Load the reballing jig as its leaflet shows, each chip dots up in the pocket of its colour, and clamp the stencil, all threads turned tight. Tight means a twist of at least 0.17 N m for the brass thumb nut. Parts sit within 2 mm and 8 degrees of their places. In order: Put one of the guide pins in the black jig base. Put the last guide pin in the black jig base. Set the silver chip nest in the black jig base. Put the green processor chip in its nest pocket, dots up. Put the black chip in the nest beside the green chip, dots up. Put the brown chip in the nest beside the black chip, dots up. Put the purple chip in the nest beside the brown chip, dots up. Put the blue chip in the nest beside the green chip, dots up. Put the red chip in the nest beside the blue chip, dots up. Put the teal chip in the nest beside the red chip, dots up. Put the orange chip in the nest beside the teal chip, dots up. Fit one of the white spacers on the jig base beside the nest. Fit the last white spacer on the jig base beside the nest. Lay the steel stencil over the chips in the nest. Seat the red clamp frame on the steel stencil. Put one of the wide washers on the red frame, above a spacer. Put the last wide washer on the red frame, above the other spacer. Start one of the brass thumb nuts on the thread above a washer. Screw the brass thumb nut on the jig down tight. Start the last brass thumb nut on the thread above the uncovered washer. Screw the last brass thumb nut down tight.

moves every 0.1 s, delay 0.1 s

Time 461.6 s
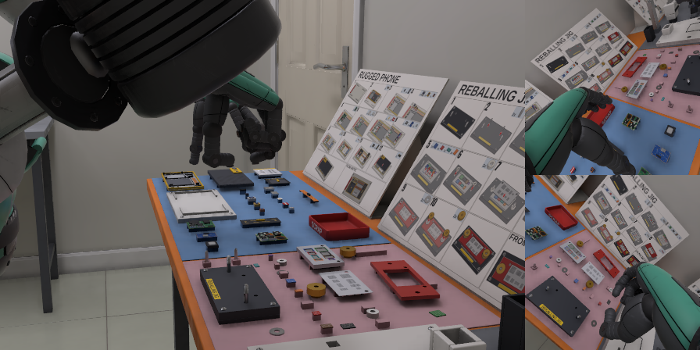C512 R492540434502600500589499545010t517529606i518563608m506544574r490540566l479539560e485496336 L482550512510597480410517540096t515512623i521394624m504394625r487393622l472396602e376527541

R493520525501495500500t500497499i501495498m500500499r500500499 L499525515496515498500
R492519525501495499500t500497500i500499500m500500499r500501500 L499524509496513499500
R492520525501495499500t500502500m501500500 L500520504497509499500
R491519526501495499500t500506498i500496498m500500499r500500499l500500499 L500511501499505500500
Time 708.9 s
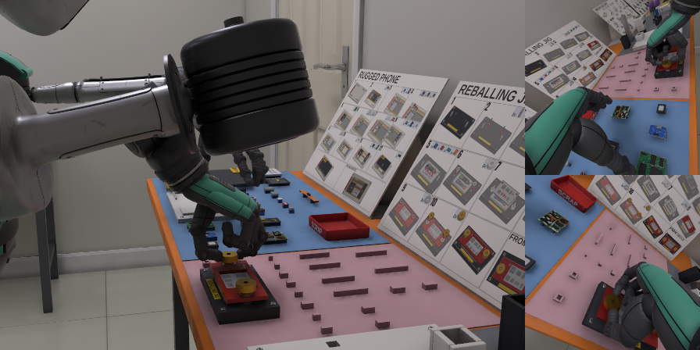C512 R486577457498600501599501514009t513530606i518563608m506543567r491540559l479539554e495510375 L482562517506596471422523558096t515512623i521394624m504394625r487393622l472396602e379527542

R498500502499512499500m500500497l500501498
R499500502500503500500
Rt510518491i504483490m500501498r500501499l500501499
Rt508514493i503486492
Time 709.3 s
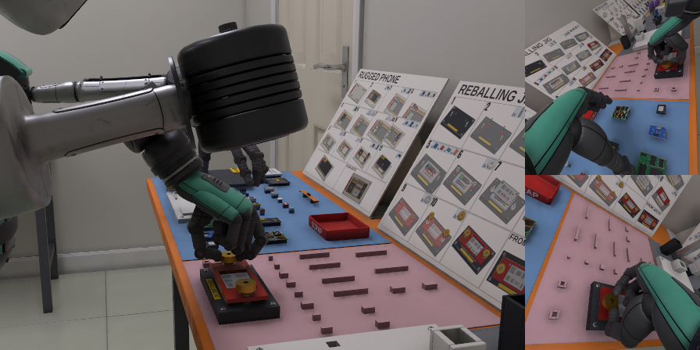C512 R485578456499600501599501488008t512530606i518563608m506543564r490541557l479540552e494511382 L482562517507596471422523558096t515512623i521394624m504394625r487393622l472396602e379527542

Rt503506498i501494498m500500501
R499500503500498500500t500499500i501500500r500499501l500499501
R500500503500479500500t500498500i500501500
R500501503500457500500t500497500i500502500e506495464
